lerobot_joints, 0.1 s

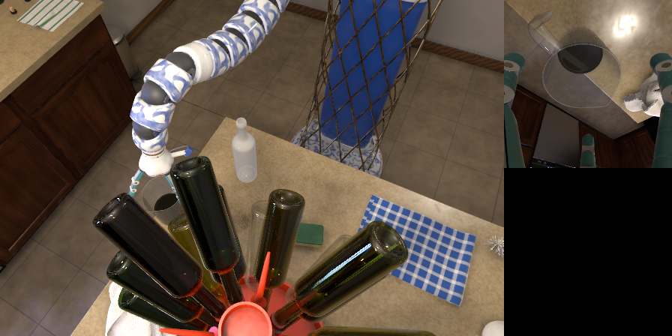R joints 15 22 -6 12 -6 -35 -27, 949 -314 192, 17 -3 -98, 93 33 15, 142, tips 0 -82 147, 71 41 147, -71 41 147. Torso joints 799. Camera 1244 186 1102, -44 -27 -86, -47 88 -4
{"j1.pos": 15.4, "j2.pos": 21.6, "j3.pos": -5.6, "j4.pos": 12.2, "j5.pos": -5.6, "j6.pos": -34.6, "j7.pos": -26.8, "grip.pos": 100, "thumb_x.pos": 0.0, "thumb_y.pos": -82.3, "thumb_z.pos": 146.5, "index_x.pos": 70.8, "index_y.pos": 40.7, "index_z.pos": 146.8, "middle_x.pos": -71.1, "middle_y.pos": 41.2, "middle_z.pos": 146.8, "t1.pos": 798.5}

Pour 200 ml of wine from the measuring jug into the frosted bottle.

{"j1.pos": 15.9, "j2.pos": 22.1, "j3.pos": -5.4, "j4.pos": 10.4, "j5.pos": -4.7, "j6.pos": -32.6, "j7.pos": -27.9, "grip.pos": 100, "thumb_x.pos": 0.0, "thumb_y.pos": -81.4, "thumb_z.pos": 146.7, "index_x.pos": 71.5, "index_y.pos": 40.9, "index_z.pos": 146.0, "middle_x.pos": -71.9, "middle_y.pos": 41.4, "middle_z.pos": 146.0, "t1.pos": 798.5}
